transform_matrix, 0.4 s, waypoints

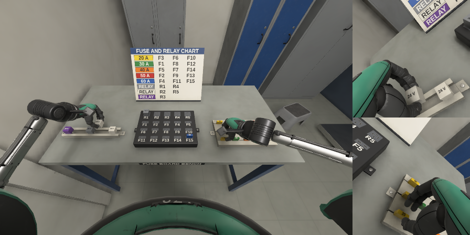R 388 -229 65, 1 -1 -100, 100 -1 1, 19, tips 15 30 124, 24 64 125, 6 64 125, -10 40 66, -22 40 59. L 442 365 94, 0 1 -100, -100 0 0, 23, tips 15 -26 124, 24 -64 126, 6 -65 125, -10 -40 62, -21 -39 56. Base. Head 0 49. Camera 89 0 555, 64 0 -77, 0 -100 0
right matrix: 0.011 1.000 0.006 0.388 1.000 -0.011 -0.010 -0.229 -0.010 0.007 -1.000 0.065; gripper: 0.019; thumb: 0.015 0.030 0.124; index: 0.024 0.064 0.125; middle: 0.006 0.064 0.125; ring: -0.010 0.040 0.066; little: -0.022 0.040 0.059
left matrix: -0.001 -1.000 -0.001 0.442 -1.000 0.001 0.014 0.365 -0.014 0.001 -1.000 0.094; gripper: 0.023; thumb: 0.015 -0.026 0.124; index: 0.024 -0.064 0.126; middle: 0.006 -0.065 0.125; ring: -0.010 -0.040 0.062; little: -0.021 -0.039 0.056
base: 0.000 0.000 0.000
head: 0.001 0.852

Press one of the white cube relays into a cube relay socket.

right matrix: 0.013 1.000 0.006 0.389 1.000 -0.013 -0.012 -0.229 -0.012 0.006 -1.000 0.065; little: -0.021 0.039 0.058
left matrix: -0.001 -1.000 -0.002 0.475 -1.000 0.001 0.006 0.282 -0.006 0.002 -1.000 0.112; gripper: 0.009; thumb: 0.016 -0.039 0.121; index: 0.023 -0.055 0.124; middle: 0.006 -0.060 0.123; ring: -0.010 -0.040 0.058; little: -0.021 -0.040 0.053
